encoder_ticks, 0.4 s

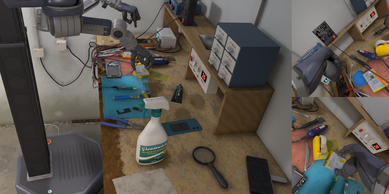R joints -97 69 102 112 -52 -52 -23, 422 -26 93, 1 0 -100, 100 0 1, 47, tips 14 16 124, 24 77 125, 7 79 125, -10 43 55, -22 42 51. L joints 88 35 -65 107 73 -67 -37, 483 296 173, 37 -21 -91, -78 45 -42, 0, tips 21 -44 81, 17 -48 125, 6 -44 75, -10 -40 66, -22 -38 60. Torso joints 550. Base. Camera 43 -1104 754, 29 75 -59, 95 -31 8
941,2832,3213,3325,1458,1458,1787,47,14,16,124,24,77,125,7,79,125,-10,43,55,-22,42,51,3049,2443,1310,3261,2879,1283,1623,0,21,-44,81,17,-48,125,6,-44,75,-10,-40,66,-22,-38,60,550,0,0,2048

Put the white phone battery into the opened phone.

947,2830,3212,3323,1462,1456,1783,33,16,34,121,23,68,123,6,72,123,-10,43,56,-21,42,51,3043,2444,1310,3260,2875,1286,1627,0,21,-44,81,17,-48,125,6,-44,75,-10,-41,66,-22,-38,60,550,-65,86,1986
